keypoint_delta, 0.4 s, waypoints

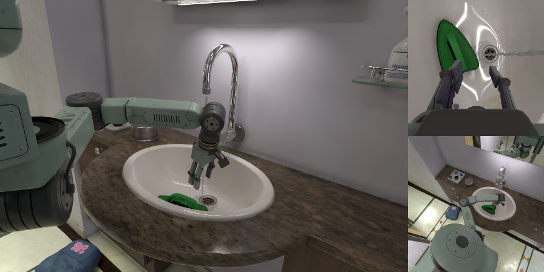R 8 439 741, -10 96 27, 71 -12 69, 57. Base. Camera 1269, 1 36 93, 100 -4 0

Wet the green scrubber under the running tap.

R445521516515500439487518463
